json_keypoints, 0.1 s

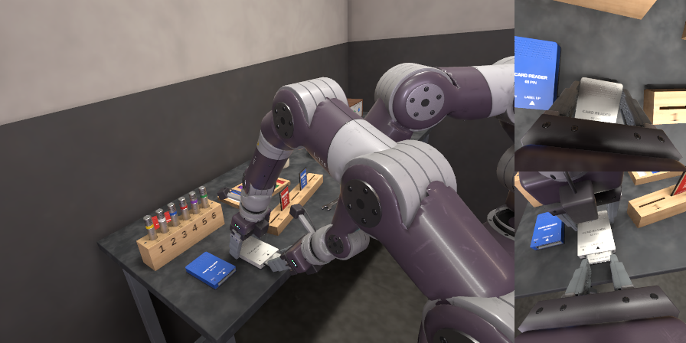R 483 34 20, 79 1 -61, 1 -100 0, 37. L 597 40 21, 37 1 -93, 2 -100 0, 72. Base. Camera 68 461 531, 66 -62 -41, -72 -68 -12
{"right": {"points": [388.1, 32.1, 94.2, 482.3, 62.1, 20.5, 483.1, 5.5, 20.3]}, "left": {"points": [553.2, 39.0, 132.2, 598.3, -6.2, 20.7, 596.3, 86.0, 20.6]}, "base": [0.0, 0.0, 0.000]}

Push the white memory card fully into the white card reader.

{"right": {"points": [368.4, 32.0, 98.7, 462.8, 70.1, 25.5, 463.9, -2.2, 25.0]}, "left": {"points": [550.0, 39.4, 131.2, 593.6, -13.6, 19.1, 591.2, 94.0, 18.9]}, "base": [-0.2, 0.3, 0.000]}
